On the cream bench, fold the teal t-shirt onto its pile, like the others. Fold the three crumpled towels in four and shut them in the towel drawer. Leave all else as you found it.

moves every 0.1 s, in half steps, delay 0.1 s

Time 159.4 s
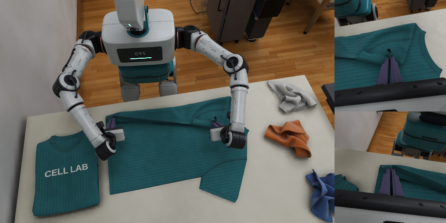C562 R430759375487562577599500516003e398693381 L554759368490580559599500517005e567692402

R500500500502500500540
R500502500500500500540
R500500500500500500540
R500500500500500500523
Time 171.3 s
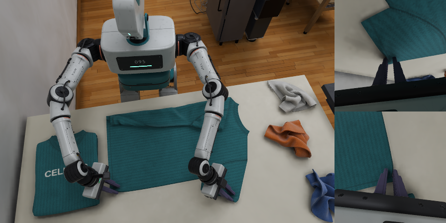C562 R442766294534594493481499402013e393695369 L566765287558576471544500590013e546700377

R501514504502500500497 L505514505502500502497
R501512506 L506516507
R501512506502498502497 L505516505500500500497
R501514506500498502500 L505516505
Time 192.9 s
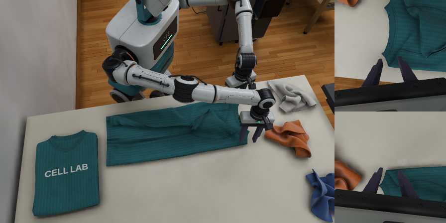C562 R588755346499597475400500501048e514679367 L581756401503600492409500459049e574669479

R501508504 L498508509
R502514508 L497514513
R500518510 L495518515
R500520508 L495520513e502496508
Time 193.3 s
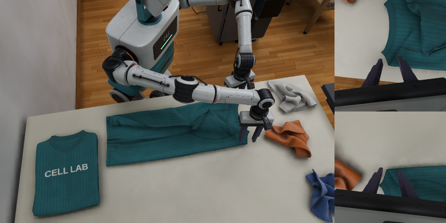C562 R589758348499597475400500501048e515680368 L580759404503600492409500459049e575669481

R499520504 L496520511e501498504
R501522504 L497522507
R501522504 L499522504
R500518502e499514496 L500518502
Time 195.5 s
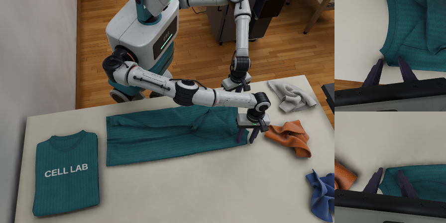C562 R588766349500597474400500502043e515685366 L579766405503600491409500459045e576672481

hold
R496508499500500500495 L496506499500500500495
R494508499 L496506499
R496508499500500500495 L496506499500500500495
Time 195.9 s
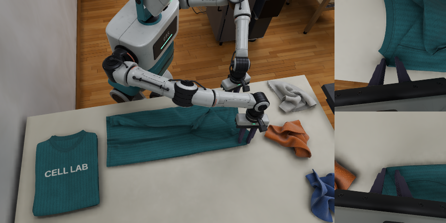C562 R587766349500597474400500502029e514684365 L578766405504600492409500458029e575671480

R494510499 L495506497
R496508499500500500495 L495508497502500500495
R494508499 L493508497
R496508499500500500496 L496506499500500500495
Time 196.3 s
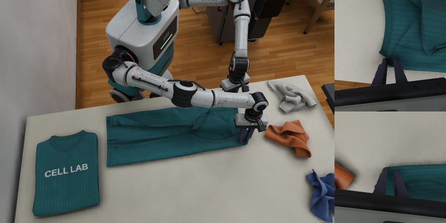C562 R586766349500597474400500502019e513683364 L577766404504600492409500458019e575671479

R496508499 L496506499
R496508499500500500495 L496508499500500500495
R494508499 L493508497
R494510499500498502497 L494506499502500500496
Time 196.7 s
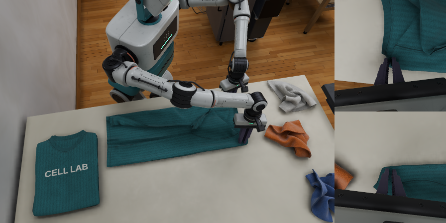C562 R585766349500596474400500502010e512682363 L576766404504600491409500458011e575671479

L494506499
R496508499500500500495 L496508499
R494508499 L493508497
R494508499
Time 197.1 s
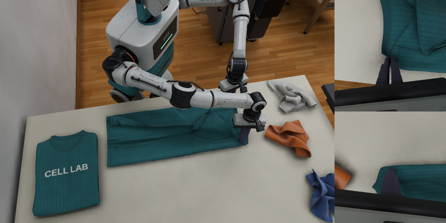C562 R584766349500596474400500501000e512681362 L575766403505600492409501458006e575671478

hold
hold
R498510498
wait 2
R498504498503500504510
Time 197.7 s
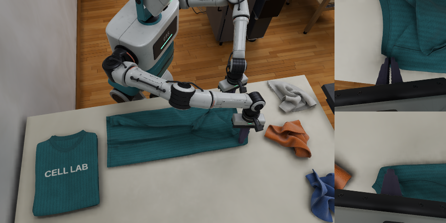C562 R584766349500596474400501501000e511681361 L575766403505600492409501458006e574671478

R498500498505500505511
R500494498507500507500
R502486500508500509519
R504486499508500509500
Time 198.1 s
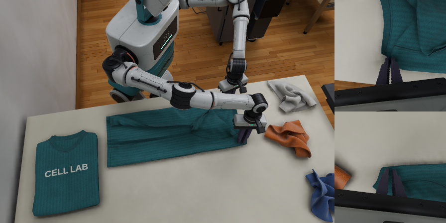C562 R584764348495598479400496501019e513683363 L575766403504600492409501458006e574671478

R504490501508500509512
R508492500505500505500
R515496501502500502512
R516498499
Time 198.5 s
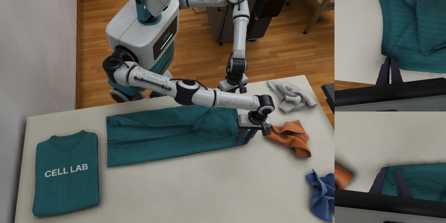C562 R586762349492598483400492501043e517688371 L575766403504600492409501458006e574671478

R513502502e524544571
R507502503500500500500e518536558
Re507514523
hold
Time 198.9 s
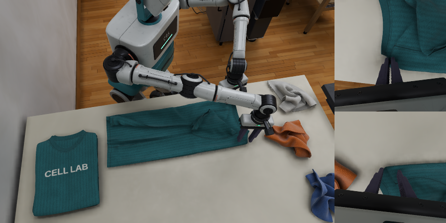C562 R587762349491598484400491501043e521694381 L575766403504600492409501459006e574671478

hold
L498506500
R500500498
R502498498498498500503e498492490
R506498499496494499500e492476473
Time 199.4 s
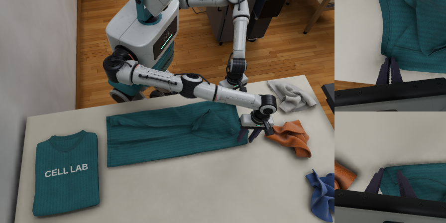C562 R587762349491598483400491500043e520694380 L575766403504600492409501458006e574671478

R507498496493488497500
R509498496491482498500
R510498498491480498500
R508500498491482498500
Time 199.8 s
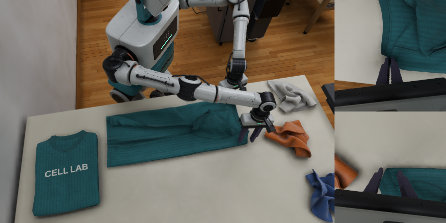C562 R589761348496597475401493487046e518687373 L575766403504600492409501458006e574671478

R504506497496490499500
R502512498498496498500
R500516500
R500514500
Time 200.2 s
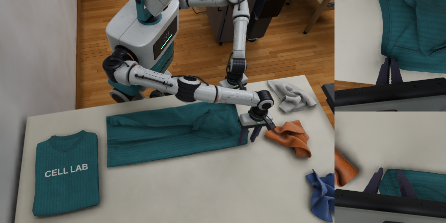C562 R589764348498596473402493484046e517685371 L575766403504600492409501459006e574671478

R500512500
hold
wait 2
R500502500
R502506500
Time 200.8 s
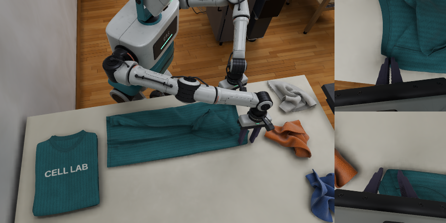C562 R589765348498596473402493484046e517686371 L575766403504600492409501458006e574671478

R502508498
R500508498
R500508498
R500510498
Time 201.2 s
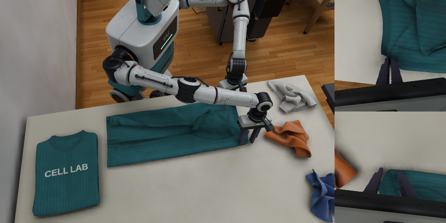C562 R589766348498596473401493484046e517687371 L575766403504600492409501458006e574671478

hold
hold
R500510498502500502494
R498510498
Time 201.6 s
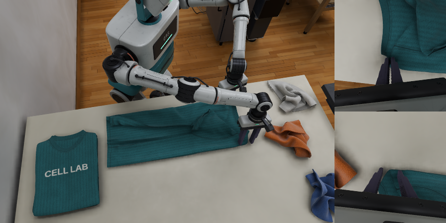C562 R589766348497596474402493484046e518688372 L575766403504600492409501458006e574671478

R495510497500500500490
R495510497
R498510498500500500495
R496510499
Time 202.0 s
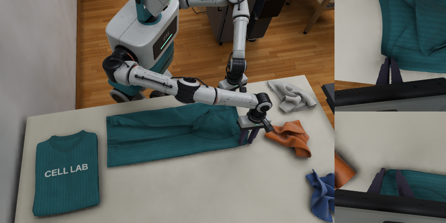C562 R588766347497596473402493484031e517687370 L575766403504600492409501458006e575671478

R496510499500500500496
R496510499
R498512498502500500495
R496510499
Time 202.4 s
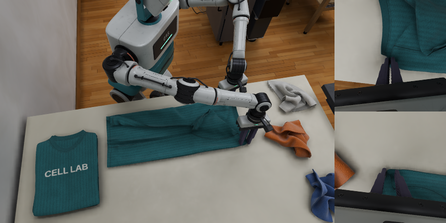C562 R588766347497596473402493484023e516686369 L575766403504600492409501458006e575671478

R496510499500500500495
hold
R498510498500500500495
R496512499
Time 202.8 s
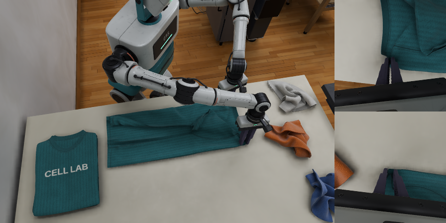C562 R587766347497596473402493484015e516685368 L575766403504600492409501458006e574671478

R496512499502500500494
R496512499
R496512499500500500497
hold
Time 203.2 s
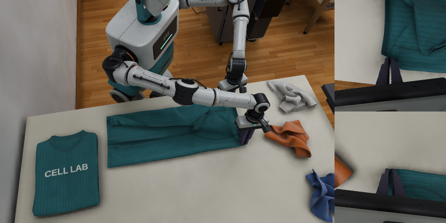C562 R586766347498596473401493484007e515684367 L575766403504600492409501458006e574671478

R495512497
R493510497
hold
hold
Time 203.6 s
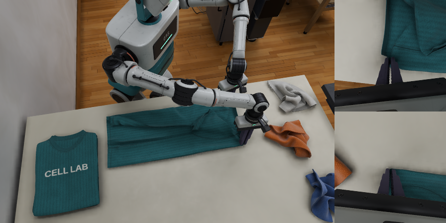C562 R586766347498596473401493484007e514683366 L575766403504600492409501458006e574671478

R498512498
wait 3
R495500497 L496494499500502502500
R493486497502500500500e488494480 L496480499
R491466498 L493464497500500502495
R489450496502500498495 L489450496498500502500
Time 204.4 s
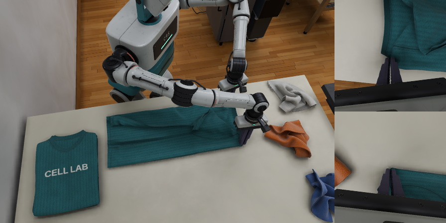C562 R585764347498596474401494484005e512681362 L574763403503600492409500459005e574669479

R485442497499500496500 L485442495497504507500
R479442496499500496500 L483442495498506509500
R477442497 L479440496498506511500
R474440495502500498500 L473440497498506511500
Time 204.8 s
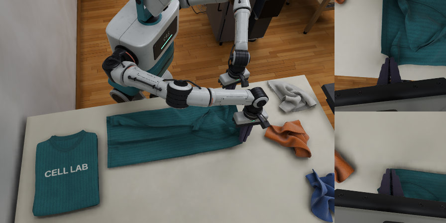C562 R581751346501596473401497484004e506671357 L571750402498600490408495462003e574665482

R471442496499500496500 L471444496500506510500
R468446494499500496500 L468446494500506510500
R466448495501500496500 L466448495498506511500
R466450495501500496500 L466450495498506509500
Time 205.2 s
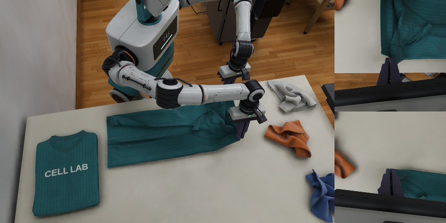C562 R574738345504596473401500483004e496661351 L564738401490599490407487466003e573661483

R462452493499500496500 L464452495499506506500
R460452494501502496500 L460452494499506506500
R458452492501502494500 L458452492499504506500e487478497
R456454493501500494500 L456454493497504505500e485474495
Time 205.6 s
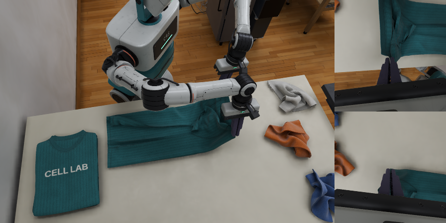C562 R566727344509596473401504484004e485654346 L556727400485598489406482470003e570657482

R451456491501500494500 L452456493497504505500
R449458492501500494500 L449458492499504506500
R449462492501500496500 L449462492499504506500
R449466490501500496500 L449466492499504506500
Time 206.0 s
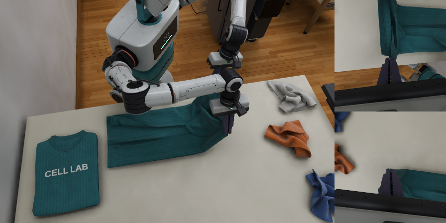C562 R554717342514595473402510484004e471650341 L543716398481597488406478474003e567653480

R449472490501500494500 L447470492499504504500
R447476490501500494500e434494485 L447474490499506504500
R447478490500500492500 L447478490499506504500
R447480490500502492500 L447480492499504504500
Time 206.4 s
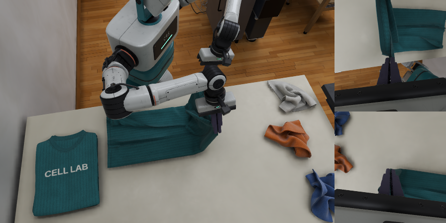C562 R543711340519595474403515484004e456650337 L533711396478597488406476477003e564650477

R445482491500502492500 L445480491498504502500
R443482491500500492500 L443480491498504500500
R443482491502500491500 L441482492498504502500
R443484489502500491500 L441484492498504502500
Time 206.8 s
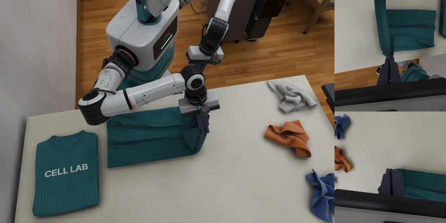C562 R531707338526593474404523484004e440655333 L521706394476596487405474480003e559647474

R441486490500500492500e436550484 L441486490498504502500
R439488490500500492500e440558486 L439488490498504502500
R441492490500502492500 L441490490498504502500
R447494490501502494500 L445494491498504502500
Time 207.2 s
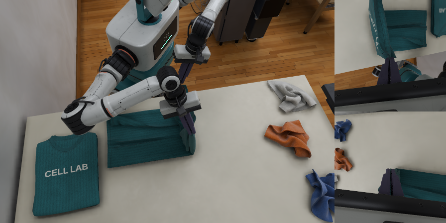C562 R516704335534590475406531485004e426667330 L506703392475596487405473483003e554644469

R458496492501500496500 L456498493
R468498494501500496500 L468498494
R483500497 L485498497
hold
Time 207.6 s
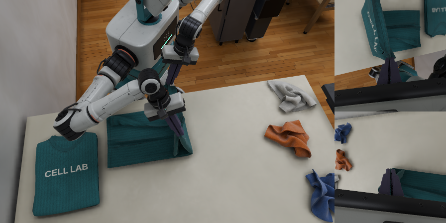C562 R509703334537589475407534485004e419675330 L499703391474596487405472484003e551643466

L500500502
hold
hold
hold
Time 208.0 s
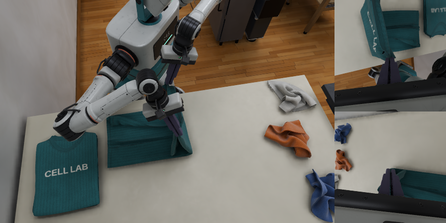C562 R509703334537590475407534485004e419674330 L499703391474596487405472484003e551643466

R500500500
hold
hold
hold
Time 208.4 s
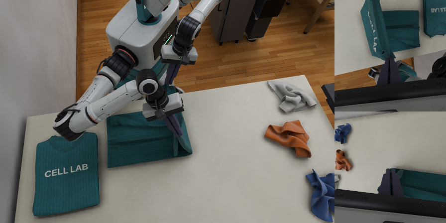C562 R509703334537590475407534485004e419674330 L499703391474596487405472484003e551643466

hold
hold
hold
hold
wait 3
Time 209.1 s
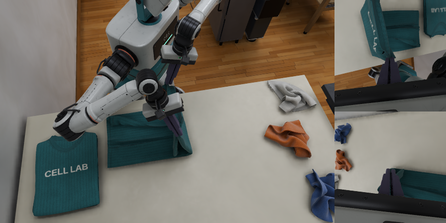C562 R509703334537590475407534485004e419674330 L499703391474596487405472484003e551643466

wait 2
R502500502 B500500499
R500500500
R500500500 L502500500 B500500498
R502500502 B500500497
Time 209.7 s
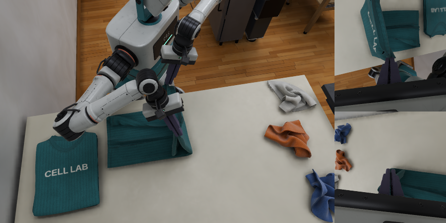C562 R509704334537590475407534485004e419674330 L499703391474596487405472485003e551643466

R504500501500498500500 L502500502 B500500495
R504500501 L502500502 B500500495
R507500503 L504500501500498500500 B500500494
R509500504500498500500 L505500503 B500500494
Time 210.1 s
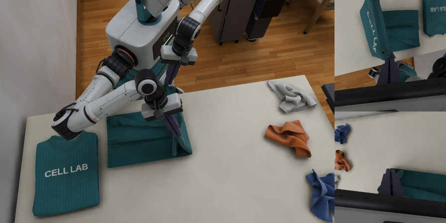C562 R508704334536590475407534486004e417674331 L498703390474596487405472486003e551643465

R511498504 L505500503500498500500 B500500493
R511498504500498498500 L507500503500498500500 B500500492
R511500504500496498500 L507498505500498500500 B500500491
R513500503500496500500 L507498505500496500500 B500500491
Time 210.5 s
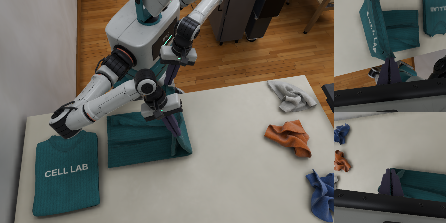C562 R507703334537590474407534486004e416672332 L498703390474596487405472486003e552643464

R515500505500496500500 L507500505 B500500490
R515500505 L509500504500496502500 B500500489
R515500505500496500500 L509500504 B500500488
R520498506500496500500 L509500504500496500500 B500500487
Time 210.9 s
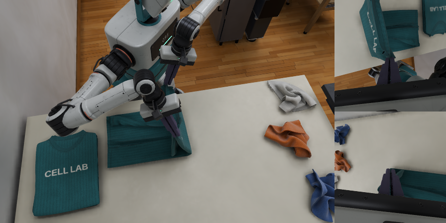C562 R506704333536590474407534487004e414670333 L497702390473595488405471487003e554643463

R522498506500496498500 L509500506500496500500 B500500487
R520500506500496498500 L511500506500496500500e503492514 B500500486
R522500508500494500500 L513500505500496500500 B500500486
R524500509500494500500 L513500505500494500500 B500500485
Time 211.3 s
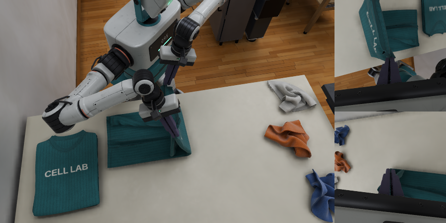C562 R506704333536590474407534487004e412667335 L497703390473596488405472487003e555642462

R524500509500494500500 L514500507500494500500 B500500484
R524498509500494498500 L514500507500494500500 B500500483
R526498509500494498500 L514498507500494500500 B500500483
R528500509500494500500 L514500507500494500500 B500500483
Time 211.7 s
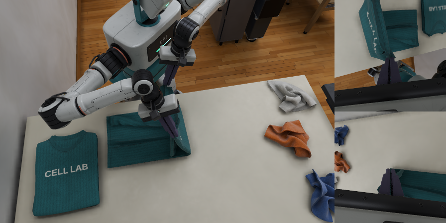C562 R505703333536589474407534488004e409664338 L497703390473596488405472488003e557641460

R531500510500494500500 L516500507500494500500 B500500482
R531500510500494500500 L518500507500494500500 B500500481
R529500511500492498500 L516500509500494500500 B500500480
R531500510500492498500 L518500509500492500500 B500500480
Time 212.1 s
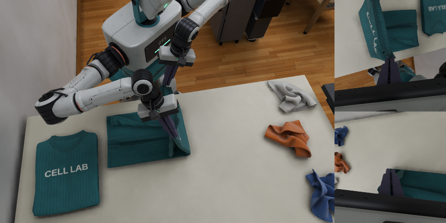C562 R504703333535590473406533488004e408661340 L496703390473596488405472488003e560641458

R533500510500492498500 L518500509500492500500 B500500480
R535500511500492500500 L518500509500494500500 B500500480
R535500511500492500500 L518500511500494500500 B500500479
R535498511500492500500e527480501 L520500510502492500500 B500500478
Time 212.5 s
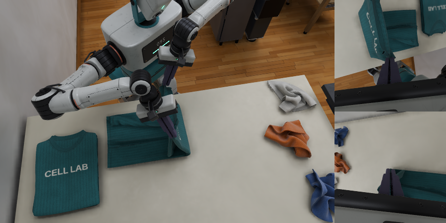C562 R504704332535590473407534488004e406658343 L496703389473595488405472489003e562641456

R535498511500492498500 L520498508502492500500 B500500478
R537500513500492498500 L518500511500492500500 B500500478
R537500513502492500500 L520500510500492500500 B500500477
R537500513502492500500 L522500510500492500500 B500500477
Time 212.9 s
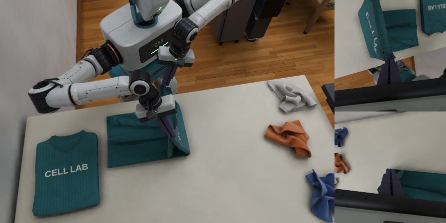C562 R503704332535590473406534489004e405655347 L495703389473596488405472489003e564640453

R539500512500492498500 L520500510500492500500 B500500477
R539500512500490498500 L520500510500490500500 B500500476
R539498512500490500500 L522500510500490500500 B500500476
R539500512500490500500 L522500510500492500500 B500500476
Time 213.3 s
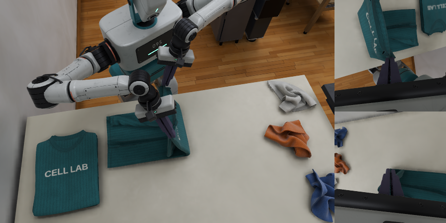C562 R502703332536590474407534490004e404653350 L495703389473596488405472490003e567640450

R541500512500492498500 L523500512500492500500 B500500476
R541500512500492498500e533486501 L522500510500490500500 B500500475
R542500514500490500500e535486501 L522500510502490500500 B500500475
R542498514500490500500 L523500512502492500500 B500500475
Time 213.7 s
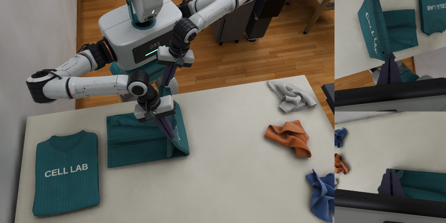C562 R502704332535590473406534490004e403650354 L495703389473595488405472490003e570640446

R544498514500490498500 L523498512500492500500 B500500476
R544500514500490498500 L525500511500490500500 B500500476
R542500514500490500500 L524500509500490500500 B500500475
R542500514500490500500 L522500510500490500500 B500500475
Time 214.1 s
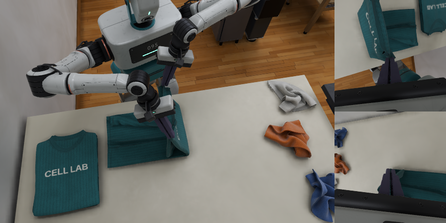C562 R502703332535590473406534490004e403650358 L495703389473596488405472490003e572640443

R541500512500492498500 L523500512500490500500 B500500475
R541500512500492498500 L523500512500492500500 B500500475
R544500514500490500500 L523500512500492500500 B500500475
R544498514500490500500 L523500512502490500500 B500500476
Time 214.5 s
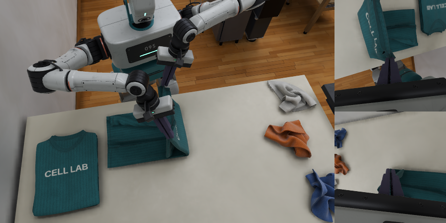C562 R501704332535590473406534491004e403649361 L494703389472595488405471491003e575641440

R544500514498490498500 L524500509502490500500e511498526 B500500476
R541500512498490498500 L522500510500490500500 B500500476
R541498512500490500500 L523500512500492500500 B500500475
R542498514502492500500 L522498510500492500500 B500500476
